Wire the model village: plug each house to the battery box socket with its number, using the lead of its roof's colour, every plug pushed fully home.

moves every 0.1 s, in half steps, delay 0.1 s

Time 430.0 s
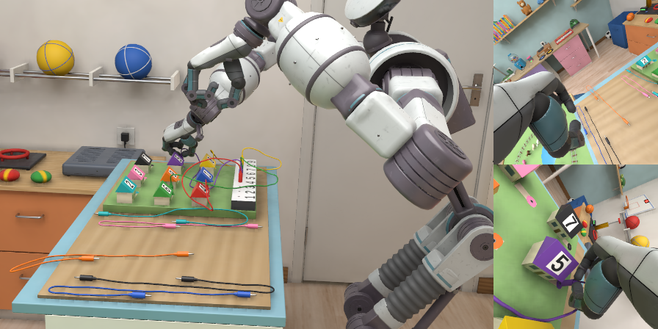C517 R449658792512584553403500523000t523546633i529569636m509553590e534563840 L485576593500600500600500490007t524461633i526421635m509446593e583581524

R504518500m500500496
R504520500t504514493m500500496
R506522503
R506522503i500484490m500500496
R506524503
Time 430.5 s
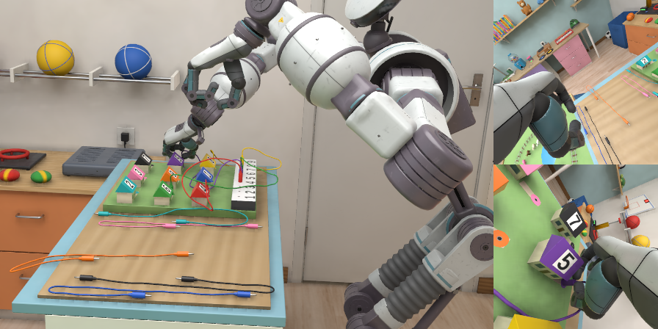C517 R449660792512584553403499523000t521547632i531570636m509554584e533564840 L485576593500600500600500490007t524461633i526421635m509446593e583581524

R506528503m500500497
Rm500501498
hold
Rm500502498
hold
hold
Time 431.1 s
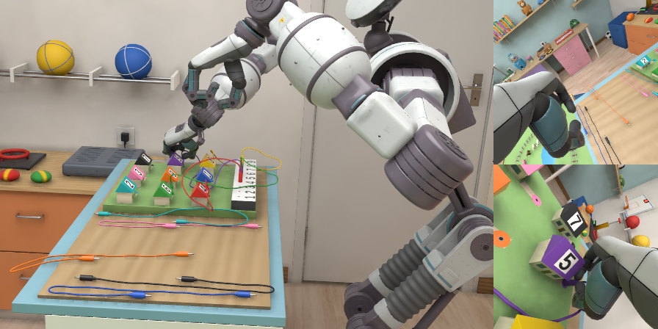C517 R449660792511584553403499523000t519547631i527570636m509556579e533565840 L485576593500600500600500490007t524461633i526421635m509446593e583582524

R505516505t507512496i503486492m500500501e500496500
R505506505t506504499i501495496m500499506e500492500
R505504505t505494501i500505498m500499511
R506504503t504491502i498508500m500501509
R502500500t504489503i498509500m500500508
R500494500i499505501m500500503
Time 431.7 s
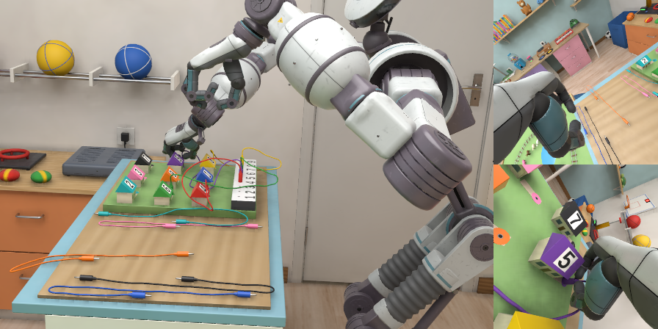C517 R450661792512584553403500523004t523541632i526576635m509555589e533564840 L485576593500600500600500490007t524461633i526421635m509446593e583581524

R498488500t501498500m500500502
R498486500m500500502
hold
R500496500t499501500
hold
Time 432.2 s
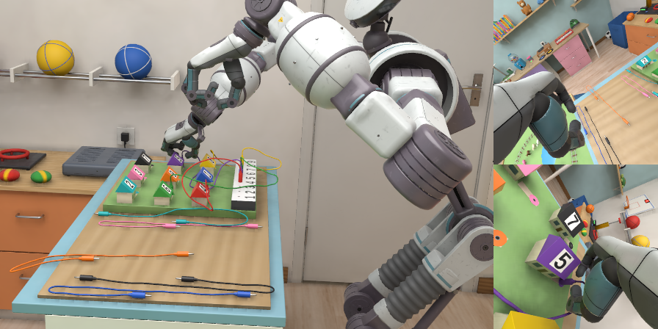C517 R449658792512584553403500523009t524538633i526579635m509555593e534563840 L485576593500600500600500490007t524461633i526421635m509446593e583581524

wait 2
R500500502t500502500i500496500
R498500504t500504500i500495500
Ri500495500
R500502502t500503500i500495500
Rt500503500i500495500
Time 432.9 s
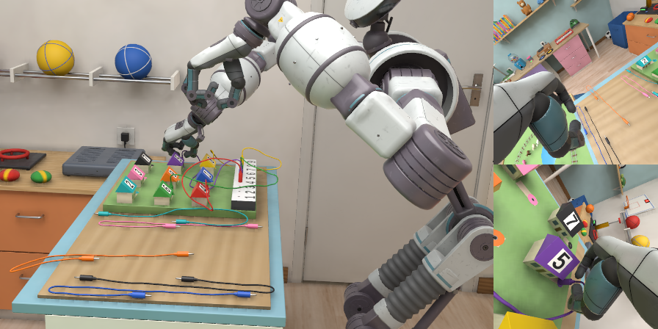C517 R449658793512584553403500523002t524542633i527574636m509555593e534563840 L485576593500600500600500490007t524461633i526421635m509446593e583581524

R500502500i500495500
R500502500t500503500i500495500
Rt500504500i500495500
R500502500t500504500i500496500
R500504500t500504500i501495499
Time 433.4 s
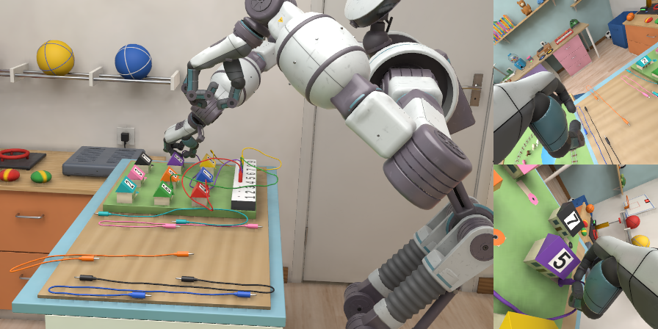C517 R449658793512584553403500523000t524546633i527567636m509555593e534563840 L485576593500600500600500490007t524461633i526421635m509446593e583581524

R502508498t500504500i500499500
R502512498t500500499i500498499
R502516498t501504498i501495497m500500498
R502522498m500499497
R504524498i501494498m500499496
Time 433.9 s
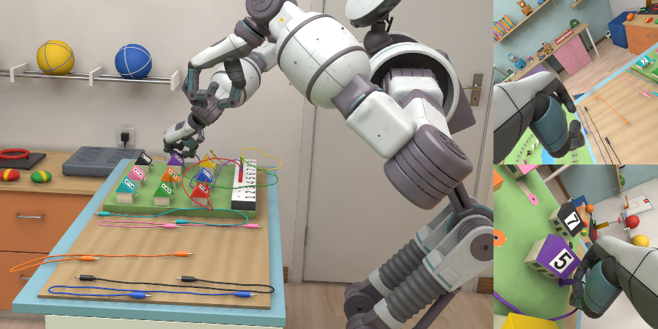C517 R449659793512584553403499523000t523547633i528567635m509555592e534563840 L485576593500600500600500490007t524461633i526421635m509446593e583582524

R504528498t501505498m500500496
R504534498i501493498
R506538499t501506498i501492497m500500497e491506493
Re491504493
Rt502507497m500500498
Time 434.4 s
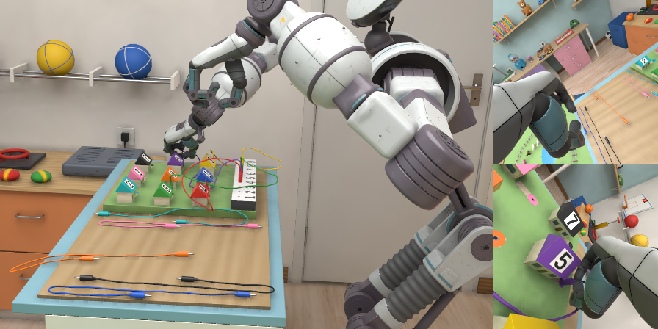C517 R449659793511584553403498524000t523547633i528567634m509554587e534563840 L486576593500600500600500490007t524461633i526421635m509446593e583582524

Ri501491498m500500498
hold
Rt503509496i502490497m500500498
R506528497t502507497i501492498m500500499
R506514497t502500499i500501500m500500503
R507506495t502491500i499510501
R504504496t501488501i498513501
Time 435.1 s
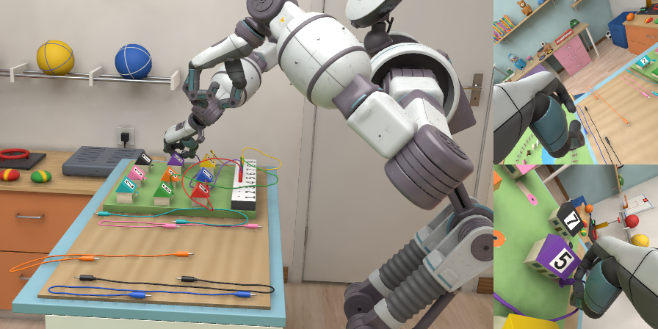C517 R449659793512584552403499523000t523547632i528568634m509554586e534563840 L485576593500600500600500490007t524461633i526421635m509446593e583582524

R502498496t501489501i498514502m500500503
R499490494t500495501i499508502m500500506
R497478490i500502500
R497468488i500499500
R497456490498498500500t500503500i500496500
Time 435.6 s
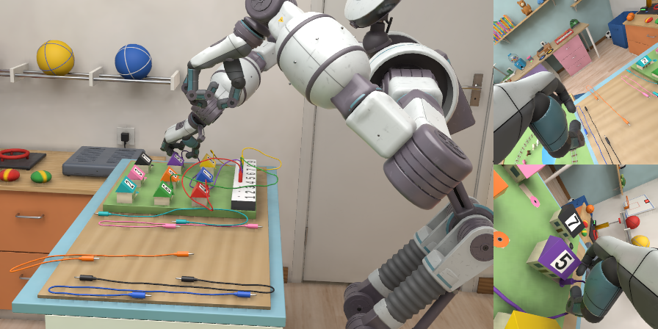C517 R449657791512584553403500523012t524536633i526582635m509554593e533562840 L485576593500600500600500490007t524461633i526421635m509446593e583581524

R499442494496494500500t500503499i500498499m500500499e517472510
R499430488494490501500t501507497i501494497m500500497e522462515
R503424470492486501500t500501500i500499500m499500500e523464513
R505438440488480501500t500501499i500496499m500500499e513472506
R504462410486476502500t499496502i499501502m500500502e496482496
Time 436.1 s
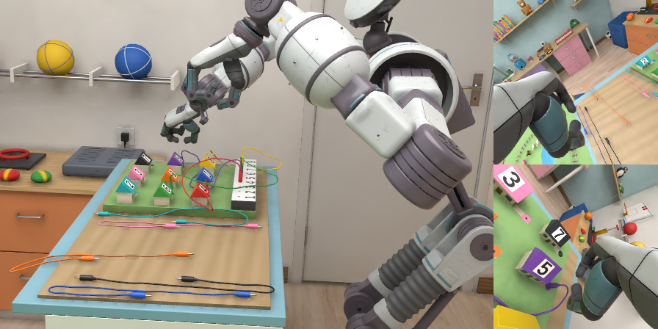C517 R449641786508586550401500515005t525540632i526577634m508554592e538554842 L485576593500600500600500490007t524461633i526421635m509446593e583581524

R507490390484472500500t500498501i500501501m500500501e482498486
R506494382482470500500t500499501e478498483
R507504384480468498500e478504483
R509502388478466497500e482508486
R509502390476464497500e484508486
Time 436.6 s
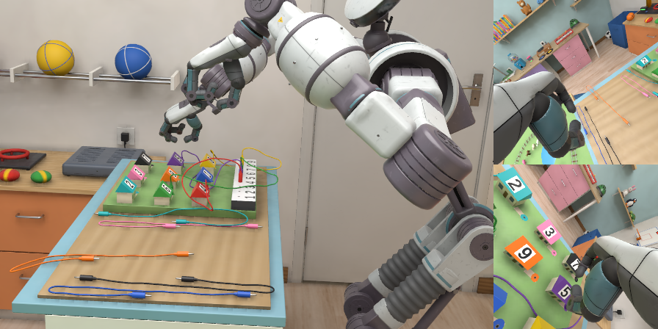C517 R450638758496593537401500489007t524538633i526578635m508554593e533554838 L485576593500600500600500490007t524461633i526421635m509446593e583581524

R506500394476464495500
R506502398479466493500
R504504398479466493500e478512483
R506504400479466491500e475508477
R505502402479464490500e475508477
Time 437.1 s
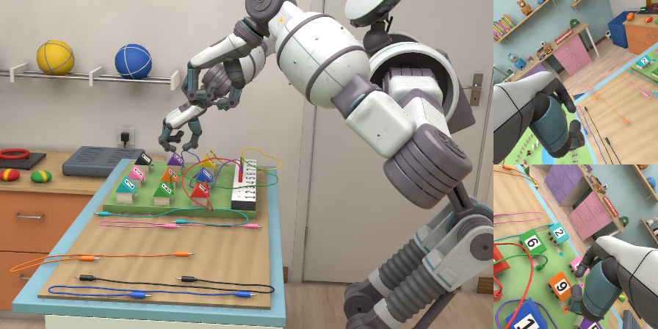C517 R452638731492598519409500460007t524538633i526578635m508554593e527555833 L485576593500600500600500490007t524461633i526421635m509446593e583582524

R503500404479464490500e473510475
R503502406479466490500e468508466
R503504406481466488500e464506462
R503502404482466486500e459508453
R503504404482466484500e459514453
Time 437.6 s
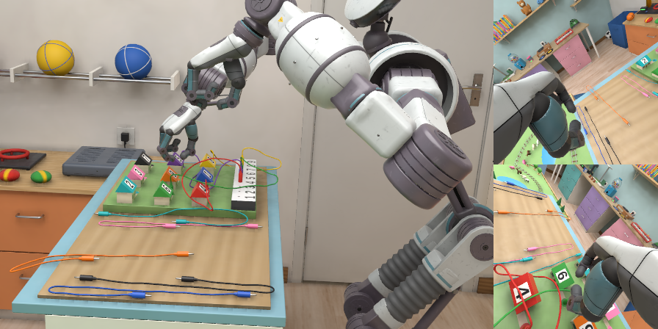C517 R454638706499600502425501434007t524538633i526578635m508554593e518556823 L485576593500600500600500490007t524461633i526421635m509446593e583581524

R503504404484466484500e456522447
R503504402486466484500e454532442
R504510400486464482500e451546434
R504510398486464482500e452556428
R504512396488466482500e450566414
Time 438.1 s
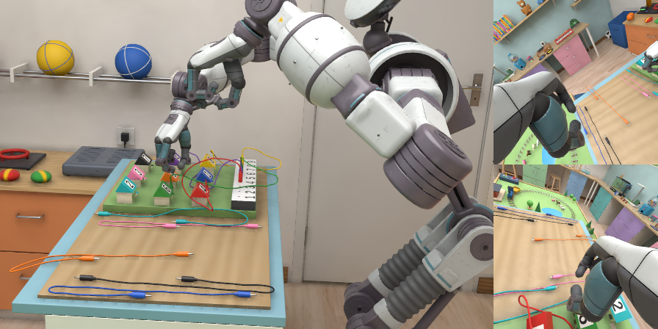C517 R456639680515599492449501414007t524538633i526578635m508554593e506565807 L485576593500600500600500490007t524461633i526421635m509446593e583581524

R507516392490466481500e451572404
R505520390492466481500e454574392
R505522386492466481500e458570378
R505524384494468481500e463562367
R507530384496470481500e470558358
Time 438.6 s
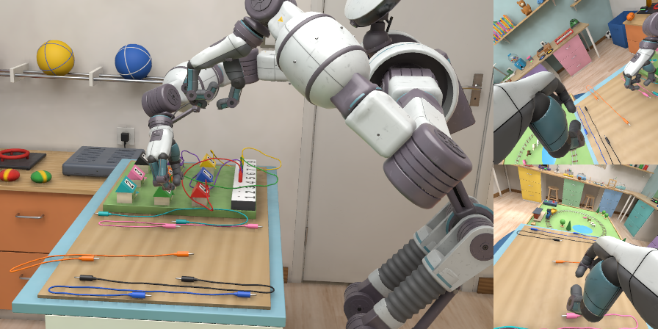C517 R458643653534594492477500403007t524538633i526578635m508554593e495582778 L485576593500600499600500490007t524461633i526421635m509446593e583581524

R507534386498472484500e481554355
R506544398497476488500e490552362
R506558416499480490500e500552377
R505570442501486492500e507550402
R504570466500490496500e510544433
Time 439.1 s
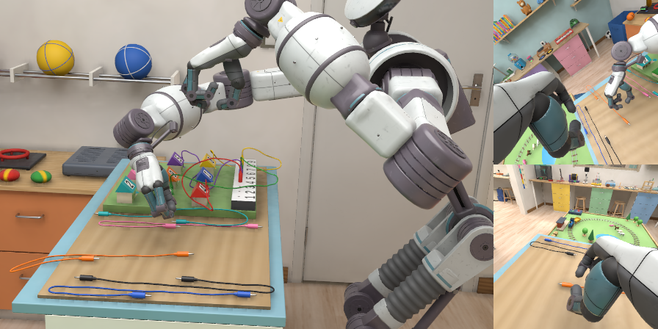C517 R460654628547588500499500400007t524538633i526578635m508554593e493596745 L485576593500600500600500490007t524461633i526421635m509446593e583581524

R500562486500496498500e510534463
R500550496e508526483
R500532500
R500516502500500502500
hold
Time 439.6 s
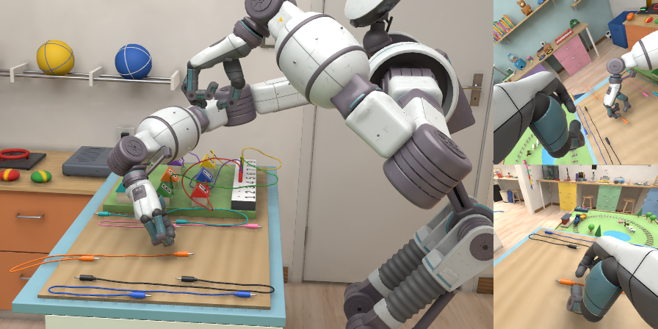C517 R461667625549587501502500400007t524538633i526578635m508554593e494602740 L485576593500600500600500490007t524461633i526421635m509446593e583581524

hold
R500500500
R502502498t500502500i500498500
R513508493t500502499i500498499m500500499
R526514487t500504499i500497499m500500496
R534522484500498500500t500501500i500499500m500500501
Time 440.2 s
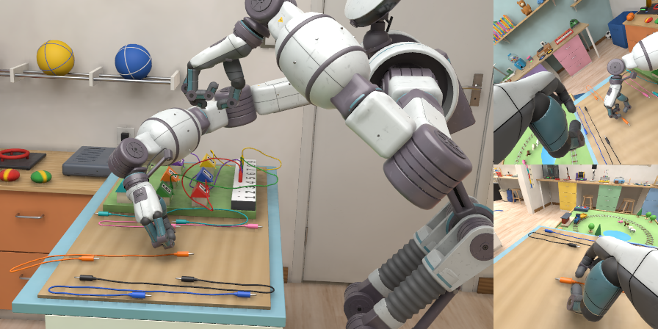C517 R462668624548588501502500400005t524540633i526577635m508554592e495603740 L485576593500600500600500490007t524461633i526421635m509446593e583581524

R532526484500496500500t500502500i500498500m500500499
R521528490t500502499i500498499m500500496
R509524495t500499500i500501500m500500501
R502514500i500501501e500502496
R500504500m500500503
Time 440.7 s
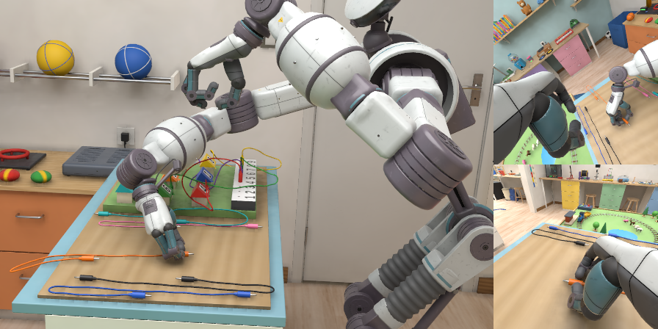C517 R467674621548588502504500400002t525542632i527575634m508554590e496606739 L485576593500600500600500490007t524461633i526421635m509446593e583581524

Rm500501501
Rt499501501i500498500
Rt499504501i500495500m500500501
hold
Rt500504500i501495500
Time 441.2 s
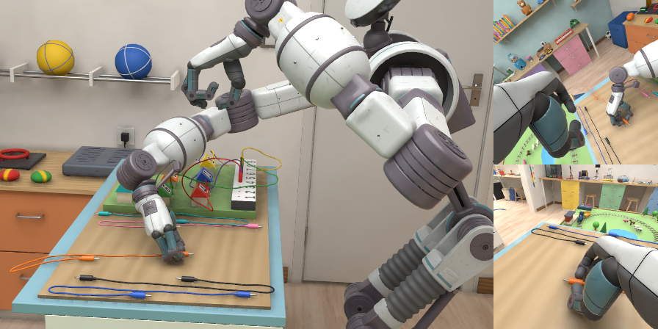C517 R467674621548588502504500400001t524542633i527573636m508554593e496606739 L485576593500600500600500490007t524461633i526421635m509446593e583581524

Rt500499500i500499500
Rt500501498i501498498m500500498
Rt500502499i500497498m500499496
Rt500504498
Rt500504499i500497499m500500496
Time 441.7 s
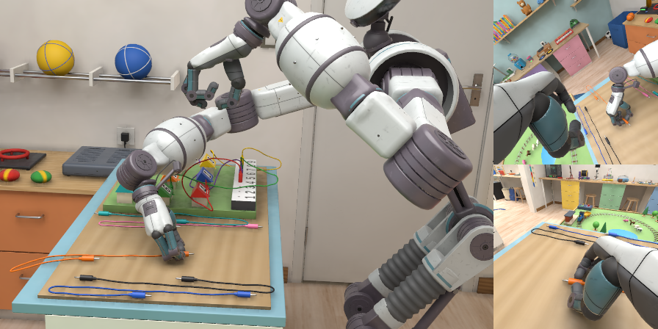C517 R467674621548588502504500400000t525543633i527571635m509554590e496606739 L485576593500600500600500490007t524461633i526421635m509446593e583581524

Rm500500496
Rm500500496
Rm500500496
Rm500500496
hold
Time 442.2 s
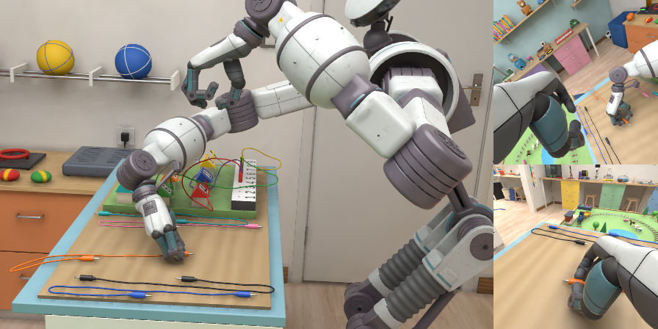C517 R467674621548588502504500400000t525543633i527571635m509554584e496606739 L485576593500600500600500490007t524461633i526421635m509446593e583581524

Rm500501498
hold
hold
hold
hold
hold
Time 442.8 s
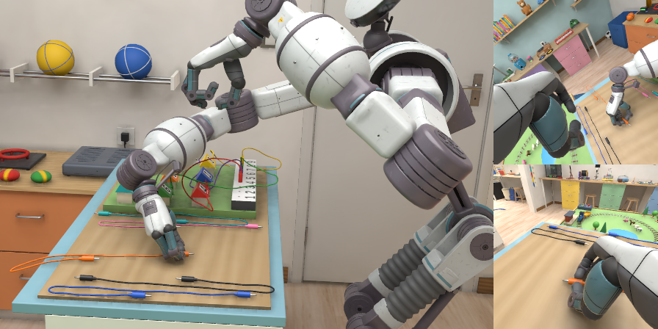C517 R467674621548588502504500400000t525543633i527571635m509555582e496606739 L485576593500600500600500490007t524461633i526421635m509446593e583581524

R500496500i501496499m500501499
R500488500t500506498i501494497
R500476502m500501498
R501468506t500504499i500497499
R503456512t500503499i500498499
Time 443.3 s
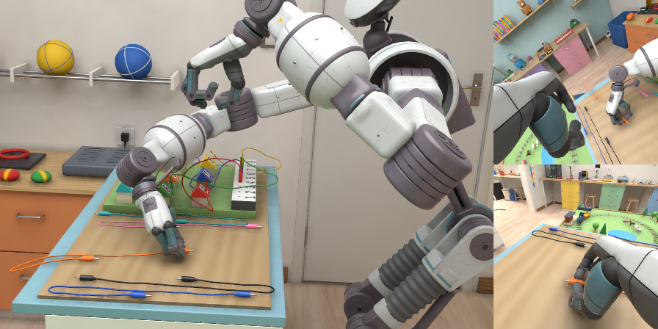C517 R467670622548588502504500400000t524543633i527570635m509556580e495604741 L485576593500600500600500490007t524461633i526421635m509446593e583581524

R505444523500504502500t501503499e487464545
R508430539499510506500m500499501e487448581
R511426560499518510500e489440611
R515430580500524514500t501504498i501496498m501500500e498434635
R519440595500528516500t501505498m500501499e507430644
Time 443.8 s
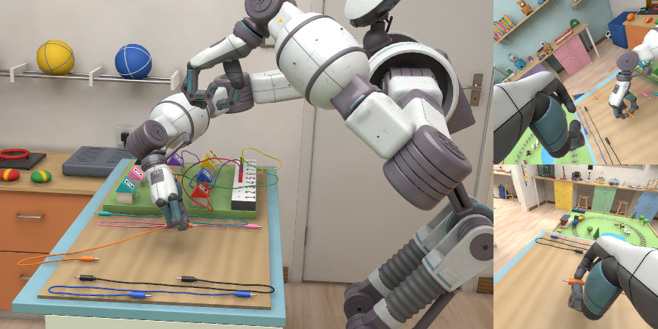C517 R469654633541591497493500400000t524543633i527571635m509555580e493591762 L485576593500600500600500490007t524461633i526421635m509446593e583582524

R520450601502530516500t501506497i501495497e518420643
R522458603504532517500i501494497e527414634
R523464599504532519500t501507497m500500499e534406623
R521470597506532519500e538402605
R521474593508532517500t501508497i501493497
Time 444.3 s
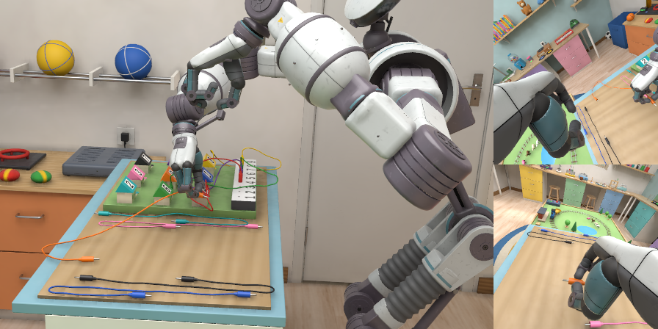C517 R474644658524597491465500406000t524544633i527570635m509556579e500568795 L485576593500600500600500490007t524461633i526421635m509446593e583582524

R518476589510532517500
R520482587510532517500
R518484585512534518500
R518488585514534516500e541472559
R517490582514534516500e538480555
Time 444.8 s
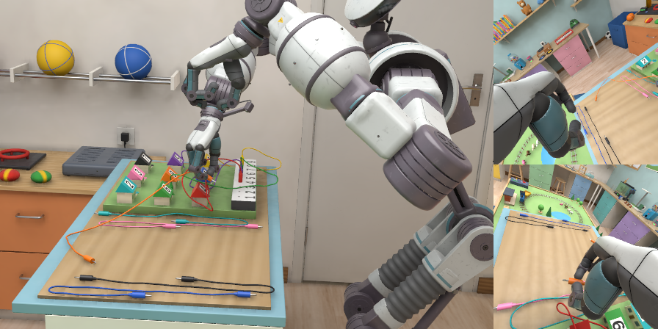C517 R478640681506600495440500420000t524544633i527570635m509556579e511554813 L485576593500600500600500490007t524461633i526421635m509446593e583582524

R517492582515534514500e537488549
R517494580516534514500e531494542
R517496580518532514500e528494535
R517500580519532512500e524488523
R515500580521534510500
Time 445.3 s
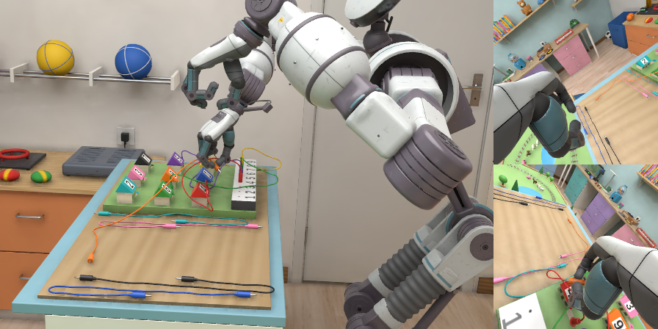C517 R482638702494600507420499441000t524544633i527570635m509556579e520552825 L485576593500600500600500490007t524461633i526421635m509446593e583582524

R515502582521534510500
R515500582523534511500
R517500582523534509500e507486505
R517500582523534507500e506480503
R516500584524534505500e506482501
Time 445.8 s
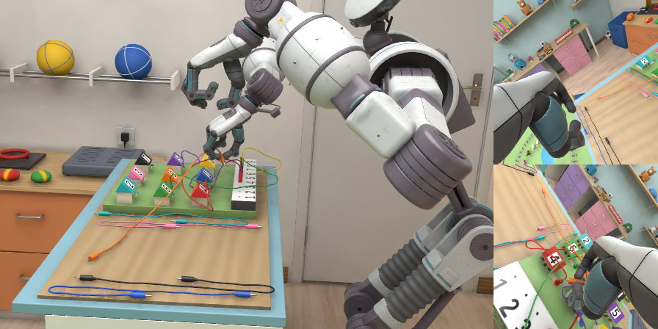C517 R486637723490596525406499467000t524544633i527570635m509556579e524549829 L485576593500600500600500490007t524461633i526421635m509446593e583581524

R518504587524534503500e506488503
R518500589524534503500e507490505
R517502593526534501500e506494503
R519504595526536499500e507496509
R519500599526536499500e513496514
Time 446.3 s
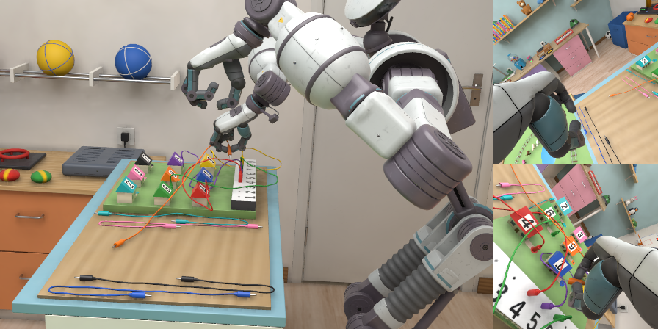C517 R491638746498590544400500495000t524544633i527570635m509556579e528548832 L485576593500600500600500490007t524461633i526421635m509446593e583582524

R520500603524534499500e524496523
R521502609525532497500e531500528
R521502613523532495500e538500533
R521500613521530494500e548502540
R521502611519526494500e554506540
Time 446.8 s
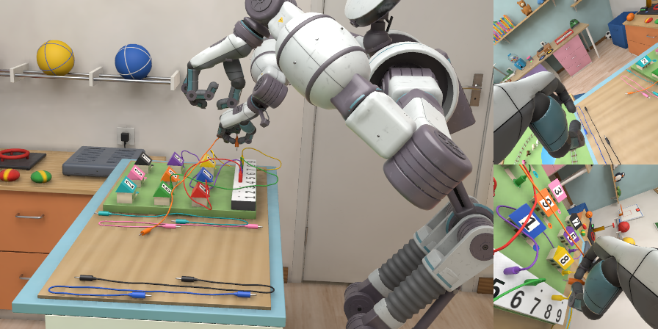C517 R497637774513581557403500523000t524544633i527570635m509556579e538548841 L485576593500600500600500490007t524461633i526421635m509446593e583581524

R521512599515518496500e557514543
R516524586509510495500e560520541
R511538564504504496500e545524531
R507546541t501506497e524522519
R504544519t501507497
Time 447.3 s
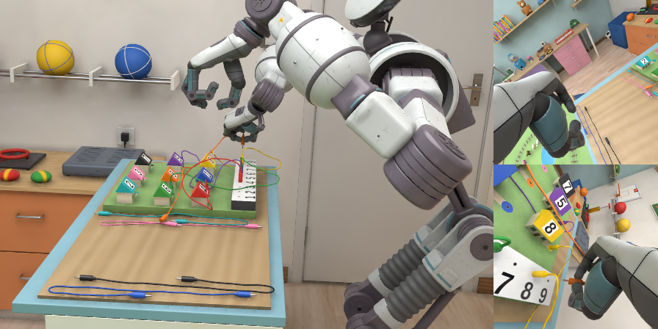C517 R501644793520577561405500531000t524544633i527570635m509556579e551552850 L485576593500600500600500490007t524461633i526421635m509446593e583582524

R501538508t501505498i501495498
R500524502t500503499i500496499
Rm500500501
Ri501496498
Rt501504498m500499502
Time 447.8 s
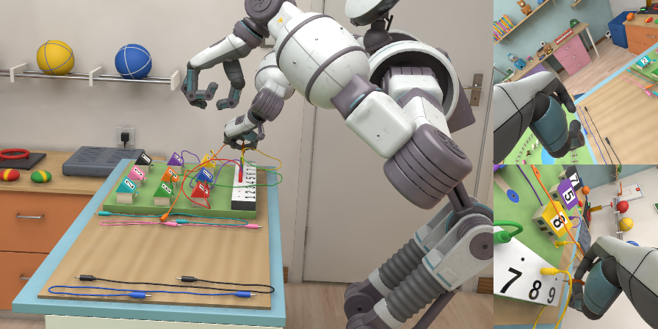C517 R501649794520577561405500531000t524544634i527570636m509556579e550555850 L485576593500600500600500490007t524461633i526421635m509446593e583581524

hold
R498504496
R499514492
R499520494500502502500
R498520502
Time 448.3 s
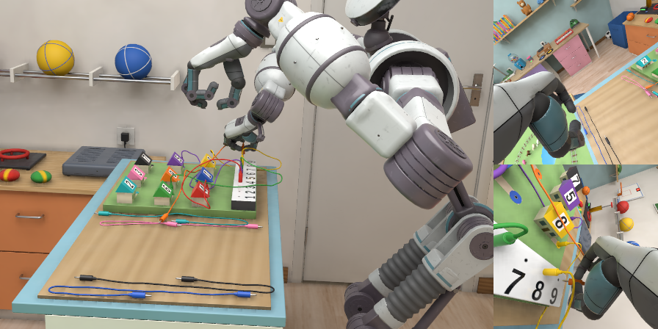C517 R501651793520577561405500531000t524544634i527570635m509555581e548556849 L485576593500600500600500490007t524461633i526421635m509446593e583581524

R495514507
R497510510
R499508508
R500508504
R500506498
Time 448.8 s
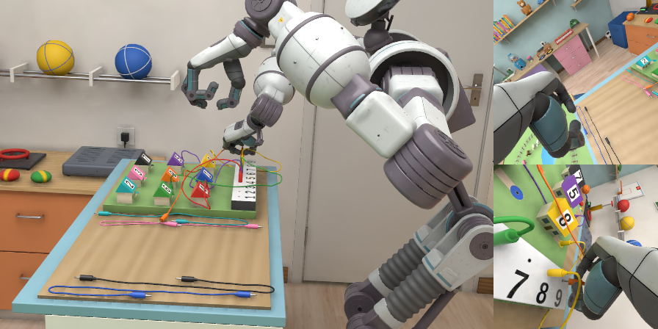C517 R501654795520577561405500532000t524543634i527570635m509555581e549558850 L485576593500600500600500490007t524461633i526421635m509446593e583581524

R501502494
R501500492
R501500492t501505498i501495498e487494492
R501500492i500496498
R501500490i501495498m500500499
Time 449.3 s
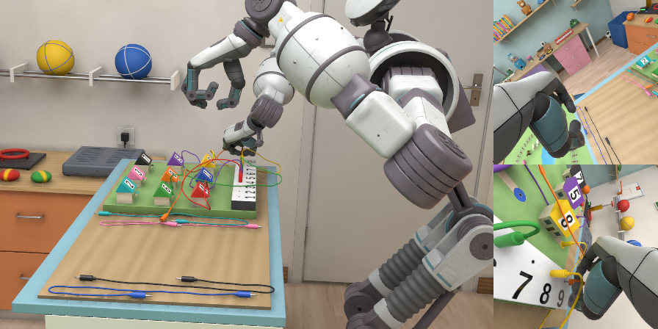C517 R501654793520577561405500532000t524544633i527570636m509555581e546557849 L485576593500600500600500490007t524461633i526421635m509446593e583582524

R499498488t501506498m500501499
R499500488t501504498i501496498
R501500490t501505498i501495497
R501502494i501493497
Rt500506497i501493496m500500499
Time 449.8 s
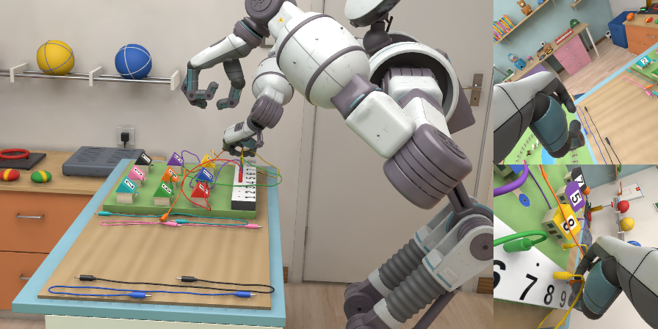C517 R501654791520577561405499532000t525544633i527571636m509556579e544557847 L485576593500600500600500490007t524461633i526421635m509446593e583581524

Rt500507497i501492496
Ri502491495
Rt501508496
Rt501510495i502489494
Rt502514493i502485491m500500501
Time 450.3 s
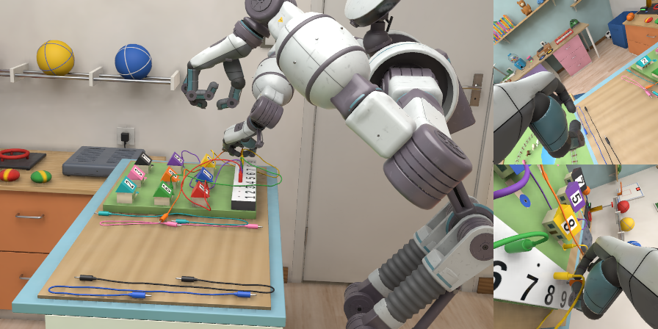C517 R501654791520577561405499532000t524545633i528571636m509556579e544557847 L485576593500600500600500490007t524461633i526421635m509446593e583581524

Rt502515492i502484490
R502504500t502512495i503487493m500500499
R502508500t501509496i501489494m500500499
R504510498t502510495i497488493
R502508498t502512494i500486492
